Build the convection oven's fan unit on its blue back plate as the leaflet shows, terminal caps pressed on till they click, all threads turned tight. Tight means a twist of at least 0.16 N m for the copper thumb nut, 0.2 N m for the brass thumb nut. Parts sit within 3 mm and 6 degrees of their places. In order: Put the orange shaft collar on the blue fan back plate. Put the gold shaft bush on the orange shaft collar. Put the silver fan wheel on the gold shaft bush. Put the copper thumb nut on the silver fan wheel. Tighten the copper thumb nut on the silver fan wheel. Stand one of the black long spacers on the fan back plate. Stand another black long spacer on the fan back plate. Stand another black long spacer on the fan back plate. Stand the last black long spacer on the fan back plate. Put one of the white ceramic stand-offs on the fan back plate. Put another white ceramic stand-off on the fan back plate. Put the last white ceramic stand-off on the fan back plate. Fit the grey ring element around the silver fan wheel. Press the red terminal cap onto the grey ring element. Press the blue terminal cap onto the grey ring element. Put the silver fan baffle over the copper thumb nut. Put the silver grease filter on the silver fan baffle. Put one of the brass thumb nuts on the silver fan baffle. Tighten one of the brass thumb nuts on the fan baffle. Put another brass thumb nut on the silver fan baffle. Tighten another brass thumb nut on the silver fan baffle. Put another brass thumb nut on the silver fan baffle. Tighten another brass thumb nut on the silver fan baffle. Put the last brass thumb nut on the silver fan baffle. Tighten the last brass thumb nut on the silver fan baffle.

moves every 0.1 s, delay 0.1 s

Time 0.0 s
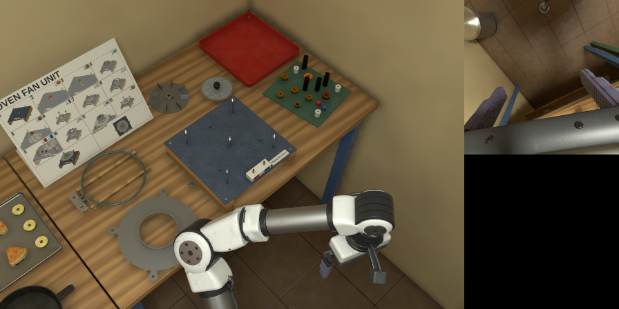C555 R563747353499600500408499461110e484732358

hold
B501499500
B505495500
B510490501
B515485502
B519480502
B524476503
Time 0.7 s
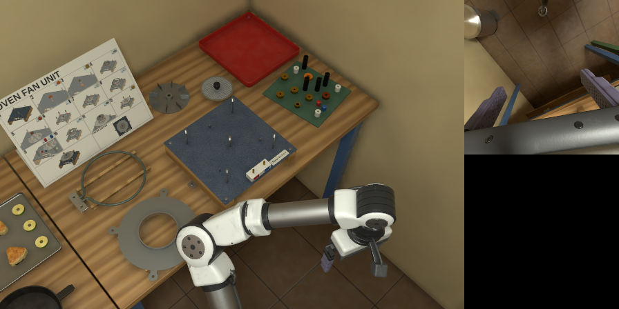C555 R564747358499600500408500461110e485732363

B529471503
B533468503
B536464504
B538461504
B541459505
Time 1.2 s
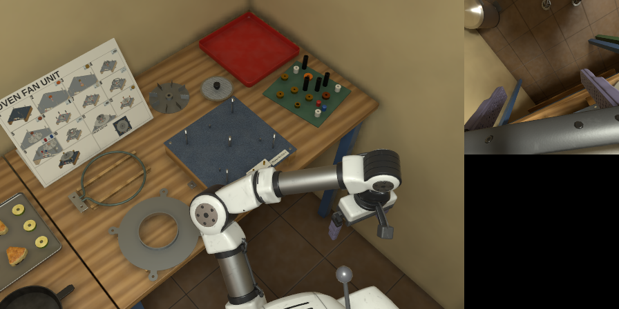C555 R571747378499600500408500460110e492732382

B543457504
B544456505
B545454505
B546454505
B546454505
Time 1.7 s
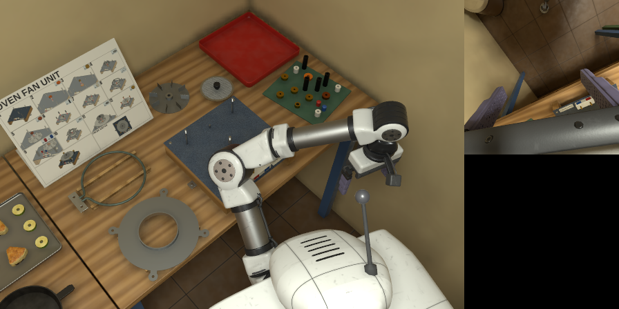C555 R580747407499600500409499458110e501732410

B545455505
B543457504
B541459504
B539461504
B536464504
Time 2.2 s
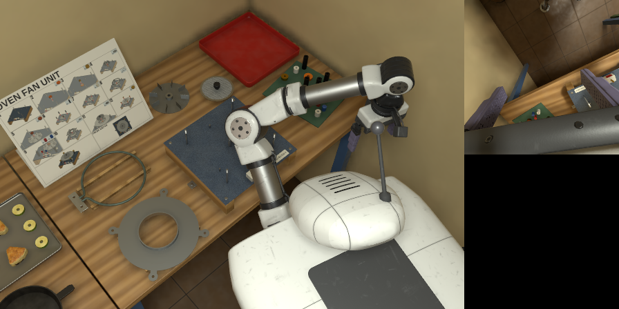C555 R589747438499600500410499457110e510732439

B532467503
B528471503
B525475503
B521480502
B516485502
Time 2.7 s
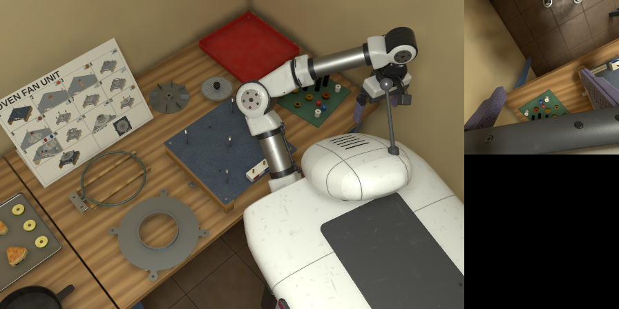C555 R595747460499600500410499456110e516732460

B510490501
B505494501
hold
hold
hold
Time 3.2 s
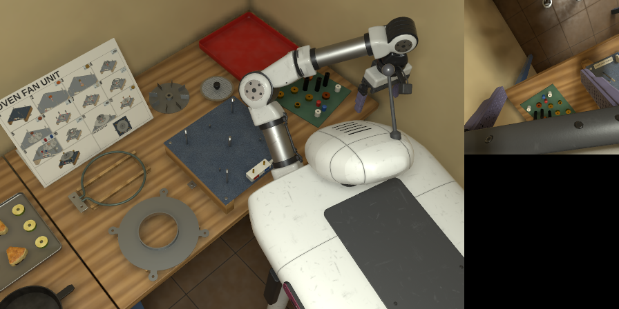C555 R597747467499600500410499456110e518732466

hold
hold
R500499500
R500495500e500495500
R500488500e500488500
R500480500e500481500
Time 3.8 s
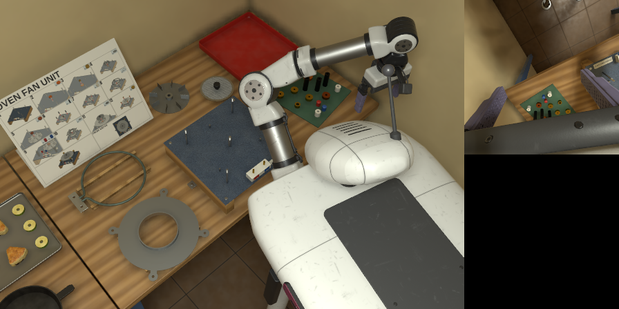C555 R597746466499600500410499456110e518731466

R500474500e501476499
R500472500e502475499
R500476500e501477500
R500478500e500478500
R500479500e500478500
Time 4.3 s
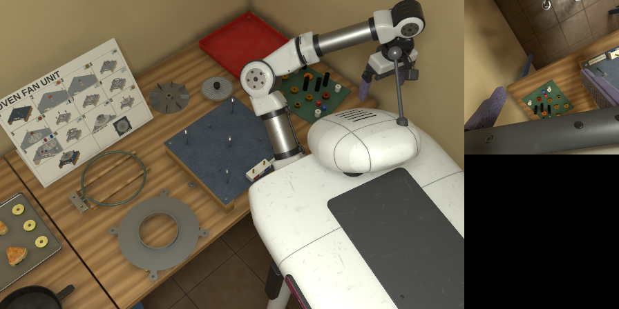C555 R597735466499600500410499456110e518720466

R500479500e500478500
R500479500e500478500
R500481500e499479501
R500487500e498484501
hold
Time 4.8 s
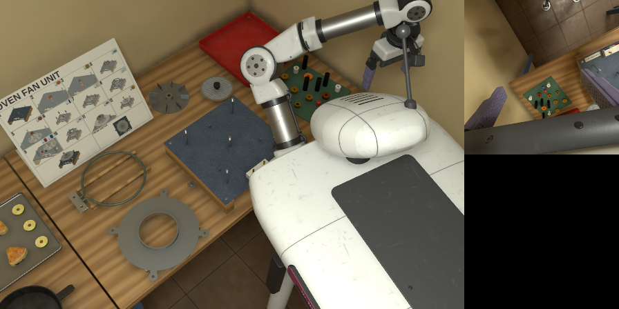C555 R597723466499600500410499456110e518708466

R500500500
hold
hold
hold
R498505508500500500460
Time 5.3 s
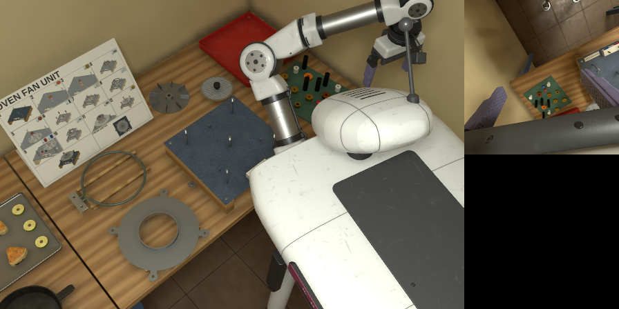C555 R597722466499600500410499456110e518707466

R495511517500500500460
R492519529500499500460
R489525538500498500460
R487530544500495500460
R487532546500493500467
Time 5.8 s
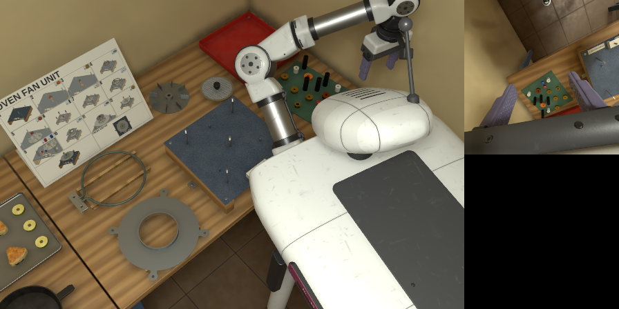C555 R594730479500600500411499454069e515713469

R487532546500491500500
R487532547501490500500
R487532547501489500500
R487533546501490500500
R487533546500490500500e495508501
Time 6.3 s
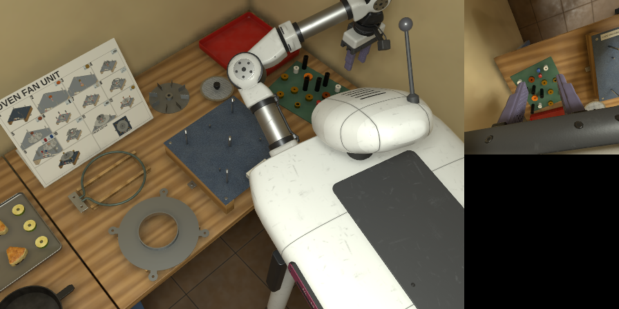C555 R587745500500600500419499441043e510724473

R487533546500489500500e496500498
R487533546501489500500
R487533546501490500500
R488534546501490500500
R488534545501489500500
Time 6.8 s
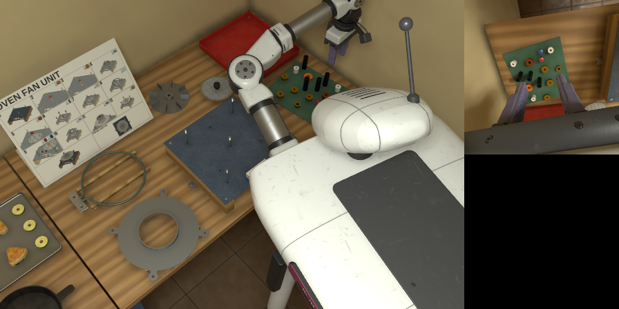C555 R581762524500600499431499427043e509728475

R488535544501489500500
R488535544501490500500
R489537544500490500500
R489537542500491500500
R490538539501493499500
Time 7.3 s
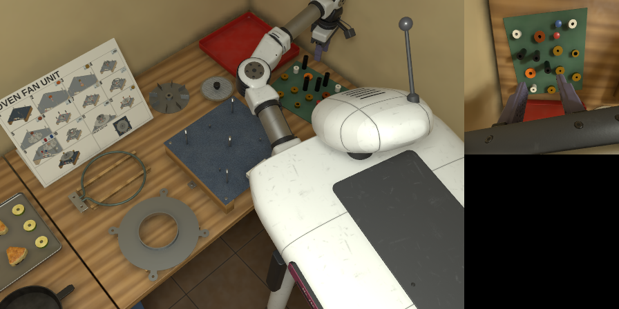C555 R574782549499600499447499415043e515738481

R491537534501496500500
R495531523501498500500
R498523512
R500512504
hold
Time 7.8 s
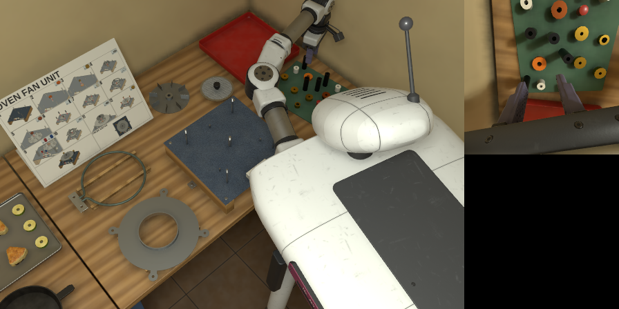C555 R570798561500600500452500412043e521747486

hold
hold
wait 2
R500505501
R500512501
R501525501500497500500
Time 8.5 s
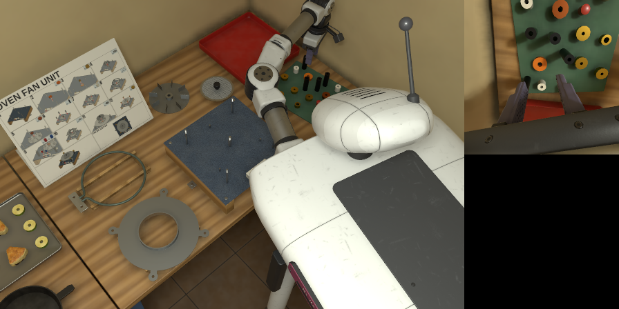C555 R570799561500600500452500412043e521748486

R501534501500495500500
R501536502500494500500
R501531502500495500500
R501523501
R500516500500498500500
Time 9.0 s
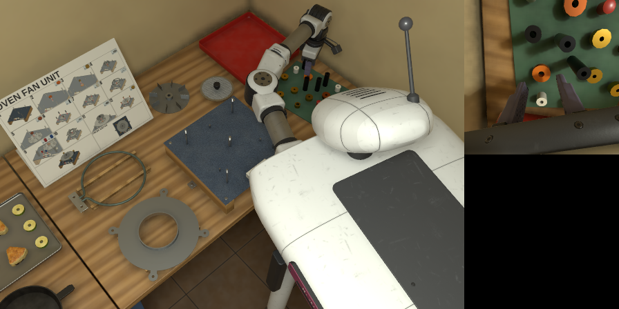C555 R571814562500600500458500409043e521755487

hold
R500502500
hold
hold
R500506500
R500512500
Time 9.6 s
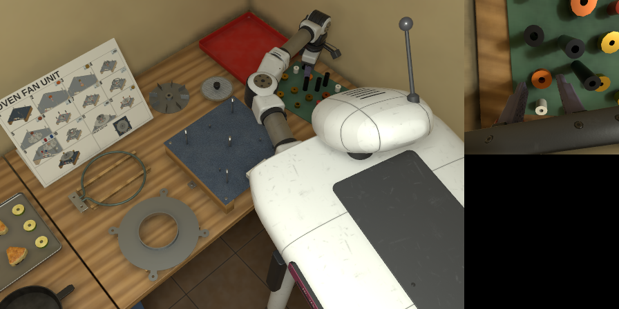C555 R571818562500600500460500408043e521757487

R500514500
R500512500
R500507500
hold
hold
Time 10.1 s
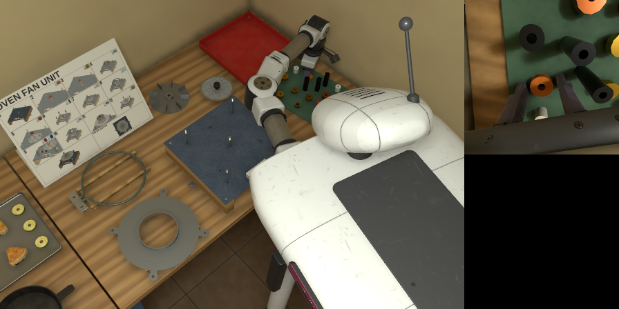C555 R571824562500600500460500408043e521760487

R500500500500500500460
R500500500500500500460
R500500500500500500460
hold
R500500500500500500470
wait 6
R500491500
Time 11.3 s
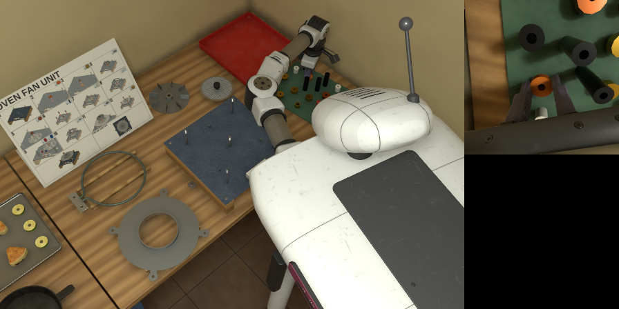C555 R571824562500600500460500408029e521760487

R499480499
R497466496
R493457492
R487453485500498500500
R480454477500497500500
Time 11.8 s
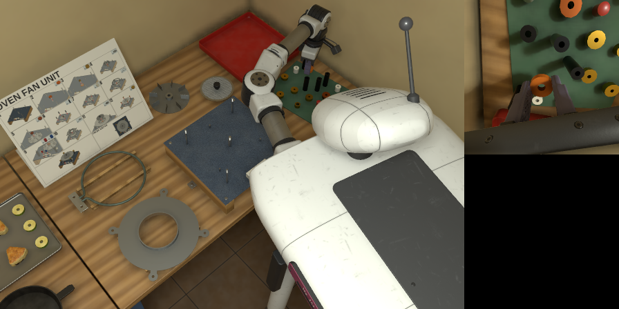C555 R569809560500600500460500408029e519754485

R475459471500496500500
R472465466499495500500
R469472463499495500500
R467476461499495499500
R466480459499494499500
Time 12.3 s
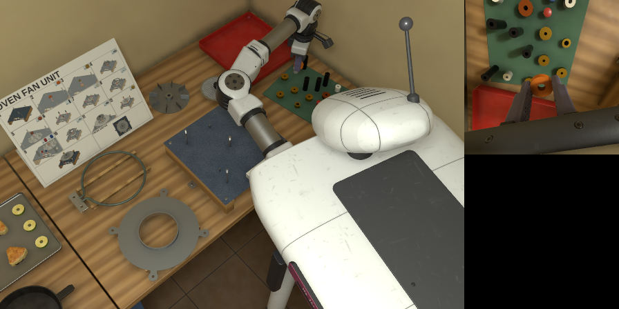C555 R555791544500600501467501405029e501742475

R465483458499494500500
R464486458499494500500
R464489458500495500500
R464491457500495500500
R463493457499494500500e470501455
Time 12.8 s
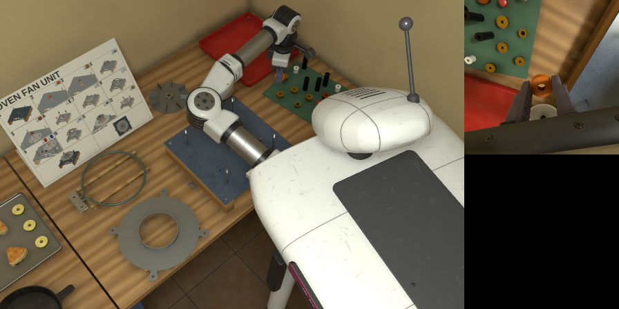C555 R538783522500600501477501403029e482738455

R463495456499494500500
R463498456499494500500
R463500457500494500500
R464502457499494500500
R464504457499495500500e486499443
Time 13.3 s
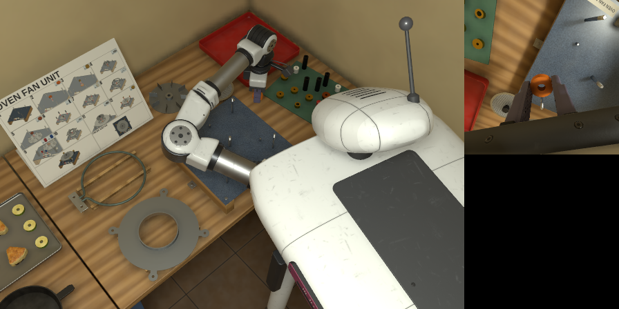C555 R519781500500600501487501401029e468739430

R464506457499496500500e491493439
R464510458500497500500e494499439
R467515461500497500500
R477520472
R487523484
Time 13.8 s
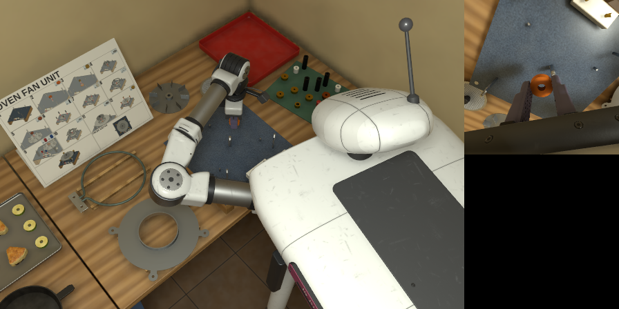C555 R503786481500600501493501400029e464740400

R495521494
R498516499
R500508500
hold
hold
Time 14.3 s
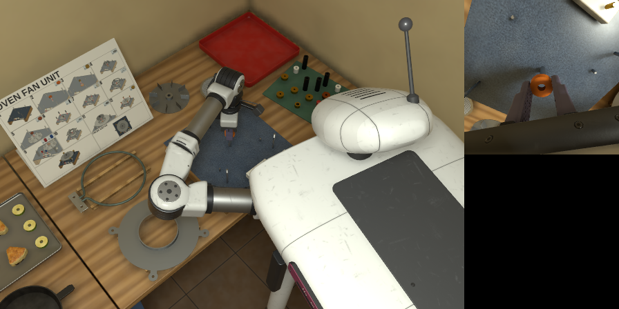C555 R499795476500600500494500400029e463745394

hold
R500501500
R500504499
R500505498
R500506499
R500506500
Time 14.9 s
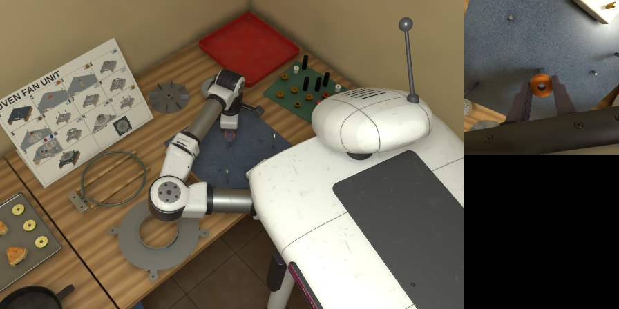C555 R499796476500600500494500400029e463746393

R501506500
R500505500
R500505500
R500505500
R500506500
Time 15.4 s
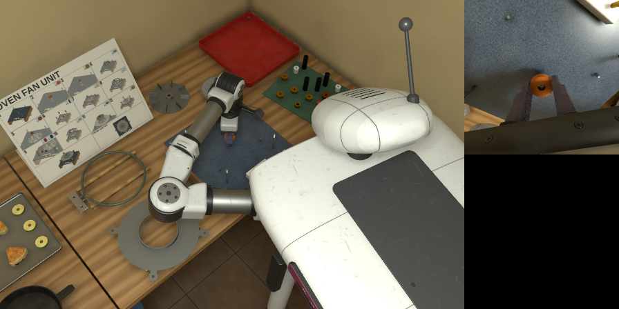C555 R499799476500600500494500400029e463747393

R500506500
R500506500
R500505500
R500505500
R500505500
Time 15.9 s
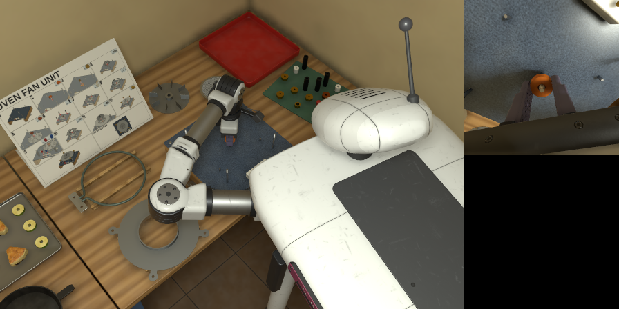C555 R499802476500600500494500400029e462748393

R500506500
R500506500
R500506500
R500505500
R500505500
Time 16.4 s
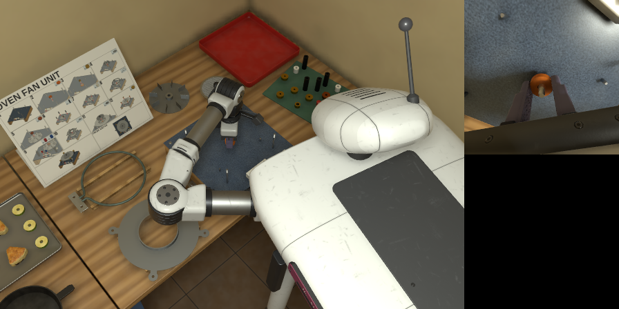C555 R499805476500600500494500400029e462750393

R500506500
R500506500
R500506500
R500505500
R500505500
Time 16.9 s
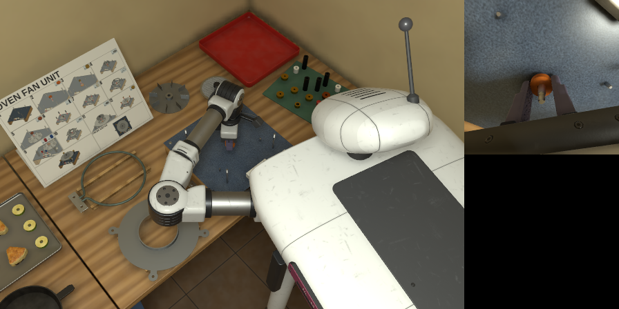C555 R499808476500600500494500400029e462751393

R500505500
R500505500
hold
R500501500
R500501500
hold
R500501500500500500511
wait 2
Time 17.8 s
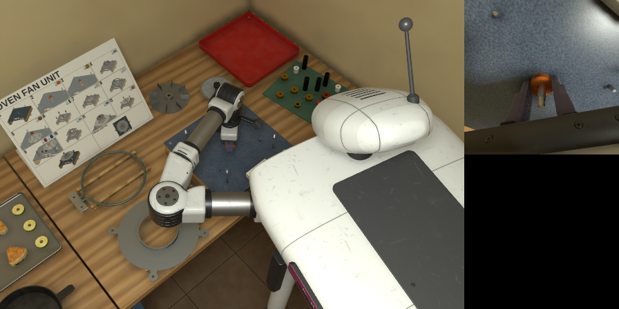C555 R499809476500600500494500400029e462752393

hold
hold
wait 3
R500492499
R500482499
R500467500
